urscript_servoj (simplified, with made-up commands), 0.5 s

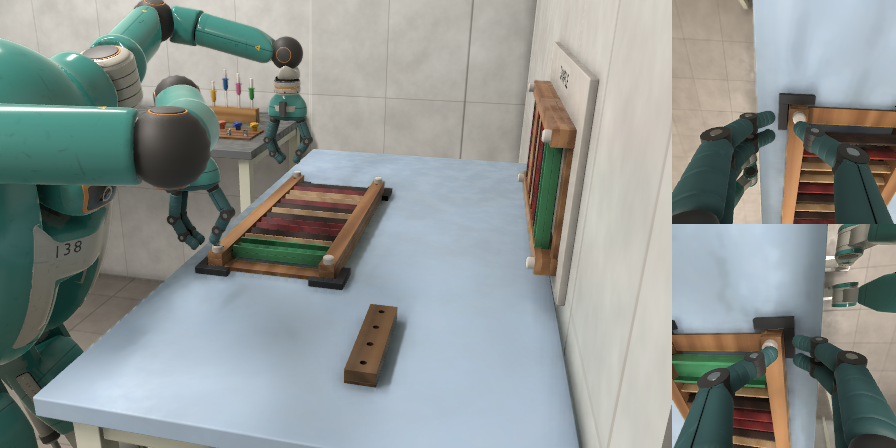R joints 109 11 -73 109 -99 95 121, 284 129 55, 14 0 -99, -99 1 -14, 16, tips 0 -15 143, 12 17 147, -12 17 146. L joints 107 130 -104 105 -77 76 -6, 284 598 78, 0 0 -100, 100 -1 0, 20, tips 0 19 146, 12 -18 147, -12 -17 146. Torso joints 434. Base. Camera 724 -796 458, -21 91 -35, 97 23 1
right: servoj([1.9070, 0.1973, -1.2794, 1.9018, -1.7275, 1.6606, 2.1040])
right: rq_move(223)
right: set_thumb([0.000, -0.015, 0.143])
right: set_index([0.012, 0.017, 0.147])
right: set_middle([-0.012, 0.017, 0.146])
left: servoj([1.8691, 2.2669, -1.8179, 1.8323, -1.3383, 1.3260, -0.1114])
left: rq_move(215)
left: set_thumb([0.000, 0.019, 0.146])
left: set_index([0.012, -0.018, 0.147])
left: set_middle([-0.012, -0.017, 0.146])
set_torso([0.434])
set_base([0.000, 0.000, 0.0000])

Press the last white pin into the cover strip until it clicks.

right: servoj([1.9055, 0.2036, -1.2679, 1.8943, -1.7015, 1.6592, 2.0865])
right: rq_move(136)
right: set_thumb([0.000, -0.047, 0.147])
right: set_index([0.012, 0.030, 0.147])
right: set_middle([-0.012, 0.030, 0.146])
left: servoj([1.9180, 2.2812, -1.7956, 1.8281, -1.3427, 1.3964, -0.1086])
left: rq_move(164)
left: set_thumb([0.000, 0.031, 0.145])
left: set_index([0.012, -0.030, 0.147])
left: set_middle([-0.012, -0.030, 0.146])
set_base([0.000, 0.000, 0.0001])
